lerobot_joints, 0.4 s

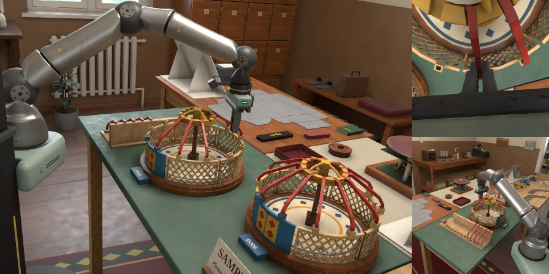R joints 51 52 -42 67 33 72 154, 233 -617 126, 0 0 -100, 91 42 0, 6. Torso joints 484. Base. Camera -963 -712 596, 91 14 -39, 19 -98 10
{"j1.pos": 51.3, "j2.pos": 52.0, "j3.pos": -41.6, "j4.pos": 66.9, "j5.pos": 33.3, "j6.pos": 72.3, "j7.pos": 154.0, "grip.pos": 5, "t1.pos": 483.6, "forward.pos": 0.0, "left.pos": 0.0, "turn_left.pos": 0.0}

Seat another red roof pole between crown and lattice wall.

{"j1.pos": 51.3, "j2.pos": 51.8, "j3.pos": -41.7, "j4.pos": 66.7, "j5.pos": 33.1, "j6.pos": 72.7, "j7.pos": 154.2, "grip.pos": 20, "t1.pos": 483.7, "forward.pos": 0.0, "left.pos": 0.0, "turn_left.pos": 0.0}
